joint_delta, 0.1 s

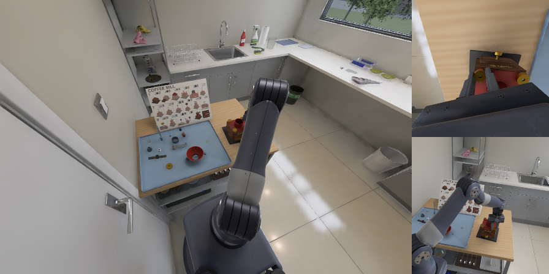R joints 40 56 62 0 62 126, 490 -367 101, -1 0 -100, -24 97 0, 25. Torso joints 546. Base. Camera 13 123 748, 60 -24 -76, -38 -93 0

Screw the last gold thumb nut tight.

R501497506502493503513 B500500500
